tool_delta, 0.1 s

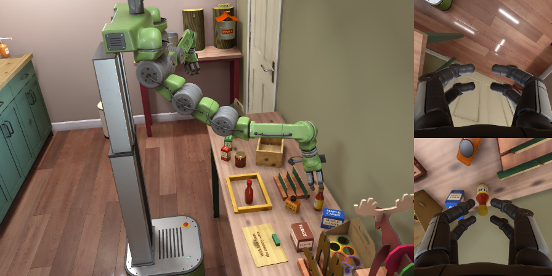R 413 923 1128, 28 96 -6, 23 0 97, 27, tips 18 -21 147, 18 21 147, -18 21 146, -18 -22 147. L -136 854 2231, 0 100 0, -54 0 84, 26, tips 19 21 131, 18 -21 130, -18 -22 130, -18 22 131. Base. Camera 1879, -2 52 85, 100 4 0

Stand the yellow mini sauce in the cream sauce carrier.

R504500513500500500498t500502500i500498500m500498500r500502500 L500500500500500500501t500501501i500500500m500500500r500500500 B500500500
